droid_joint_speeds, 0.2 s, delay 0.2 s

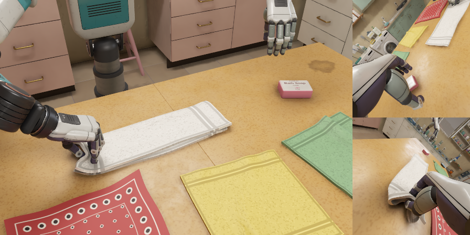R joints 77 39 -63 60 111 -84 -76, 616 -201 21, 0 10 -100, -5 99 10, 4, tips 14 34 123, 20 52 120, 4 54 123, -13 48 120, -28 50 106. L joints 102 81 -87 108 94 -61 0, 514 357 128, 0 0 -100, -90 45 0, 75, tips 15 -3 122, 21 -92 122, 4 -93 123, -13 -93 119, -28 -93 103. Torso joints 330. Camera 1211 -254 568, -71 33 -62, 42 91 -1

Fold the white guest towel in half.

[0.35, -0.10, -0.24, 0.19, -0.11, -0.07, 0.40, 1.00, 0.000, 0.000, 0.000, 0.000, 0.000, 0.000, 0.000, 0.000, 0.000, 0.000, 0.000, 0.000, 0.000, 0.000, 0.000, -0.01, -0.01, -0.01, -0.01, -0.01, 0.02, 0.00, 0.20, 0.000, 0.000, 0.000, 0.000, 0.000, 0.000, 0.000, 0.000, 0.000, 0.000, 0.000, 0.000, 0.000, 0.000, 0.000, 0.008]
